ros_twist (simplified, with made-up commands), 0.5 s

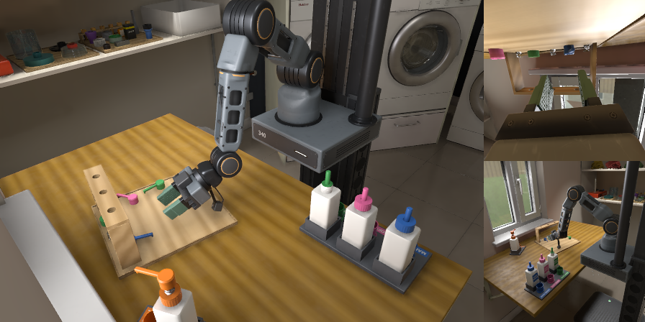R 593 41 82, 86 -24 -45, 22 97 -9, 44. Base. Camera 849 693 647, -51 -66 -55, -77 64 -5

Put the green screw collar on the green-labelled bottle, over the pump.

twist: {linear: {x: 0.100, y: -0.183, z: -0.030}, angular: {x: 0.05, y: -0.29, z: -0.43}}
gripper: {position: 0.044}
cmd_vel: {linear: {x: 0.000, y: 0.000}, angular: {z: 0.000}}
